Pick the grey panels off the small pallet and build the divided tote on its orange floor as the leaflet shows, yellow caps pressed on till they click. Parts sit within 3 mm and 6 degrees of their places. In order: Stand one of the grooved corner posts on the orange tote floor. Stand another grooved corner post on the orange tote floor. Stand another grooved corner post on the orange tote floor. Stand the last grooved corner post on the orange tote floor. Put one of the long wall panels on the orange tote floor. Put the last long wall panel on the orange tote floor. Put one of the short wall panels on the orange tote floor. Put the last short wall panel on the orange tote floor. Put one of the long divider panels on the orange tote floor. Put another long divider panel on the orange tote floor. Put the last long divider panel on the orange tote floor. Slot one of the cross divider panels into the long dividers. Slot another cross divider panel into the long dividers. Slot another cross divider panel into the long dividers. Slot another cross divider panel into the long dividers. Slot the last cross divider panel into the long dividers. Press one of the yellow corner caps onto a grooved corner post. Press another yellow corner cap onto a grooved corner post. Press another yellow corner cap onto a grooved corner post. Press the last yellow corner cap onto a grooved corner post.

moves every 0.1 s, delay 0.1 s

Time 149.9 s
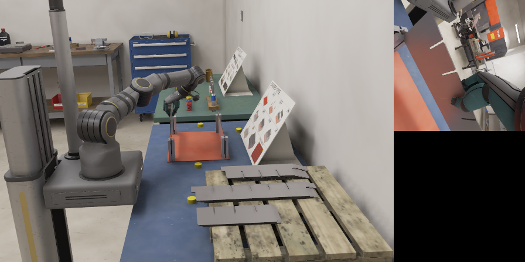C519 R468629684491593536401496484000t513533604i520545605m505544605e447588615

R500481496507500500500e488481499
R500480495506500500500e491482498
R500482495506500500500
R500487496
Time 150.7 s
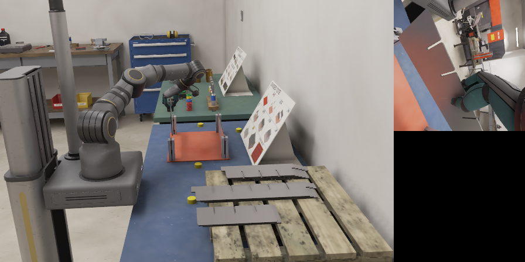C519 R468621683491589546401498484000t513533604i520545605m505544605e441579615

hold
Ri498493498m500495498
R499499499 B502500500
R496499499 B504500500
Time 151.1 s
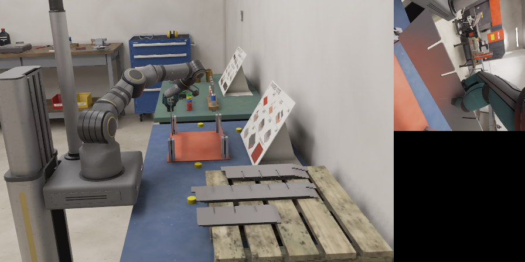C519 R468621683491589546401498484000t513533604i520545605m505544605e441579615

R494499498 B506500500
R492498498 B507500500
R490498498 B509500500
R488498498 B511500500
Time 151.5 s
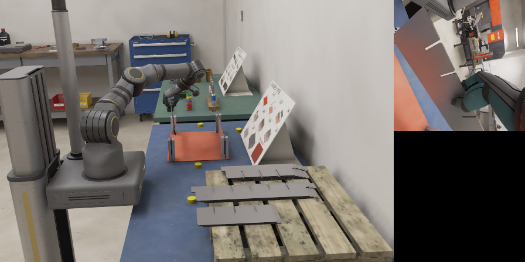C519 R468621683491589546401498484000t512533604i520544605m506545605e441578616

R486499498 B512500500
R484499498 B513500500
R482499498 B514500500
R481498497 B516500500
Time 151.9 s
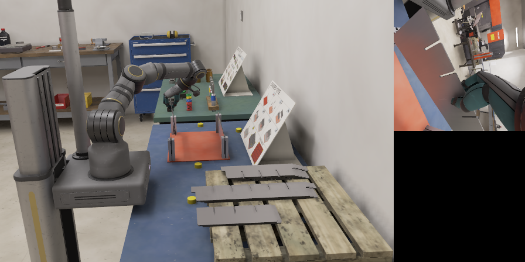C519 R468621683491588546401498484000t512533604i520544605m506545605e440576616

R480498497 B516500500
R479499497 B517500500
R479499498 B517500500
R479499498 B517500500
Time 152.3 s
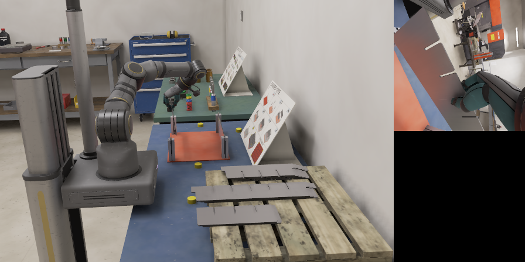C519 R469621683491588546401498484000t512533604i520544605m506545605e440573617

R480499497 B516500500
R479498497 B516500500
R480498497 B515500500
R482498498 B515500500
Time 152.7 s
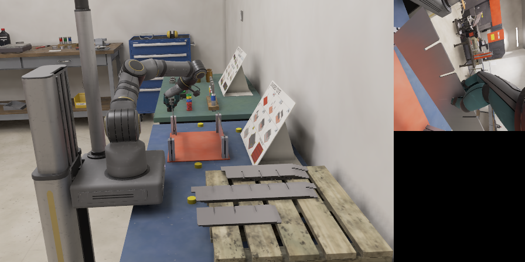C519 R469621683491588546401498484000t512533604i520544605m506545605e441571616

R483499498 B514500500
R485499498 B512500500
R486499498 B510500500
R487498498 B509500500
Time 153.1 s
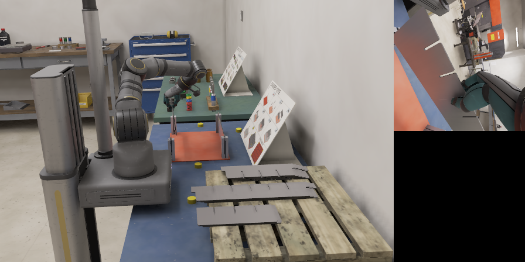C519 R469621683491589546401498484000t512533604i520544605m506545605e442569616

R490499498e494494497 B508500500
R493499498 B506500500
R495499498t502511496i498494497m499494496
B501500500
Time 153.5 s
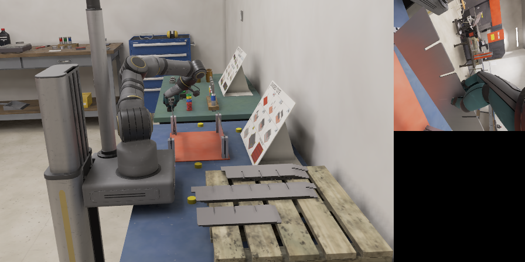C519 R468621683491589545401498484000t512533604i520544605m506545605e443568615

hold
hold
R501502500498502502500
R501505501496504503500
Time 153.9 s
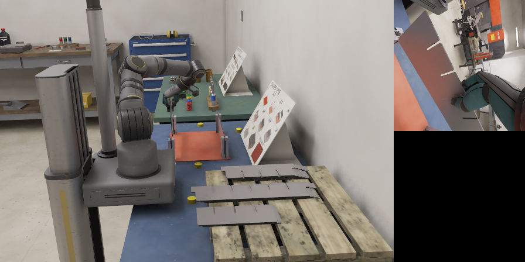C519 R468621683491589545401497485000t513533604i519544605m505544604e442567615

R501508501494506505500
R501508501494506505500
hold
R501502500
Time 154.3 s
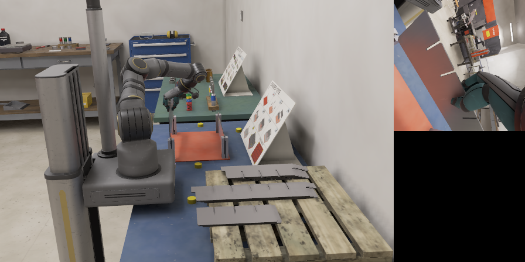C519 R468624684489591540401492491000t513533604i519544605m505544604e444569616

hold
R501499499
hold
hold
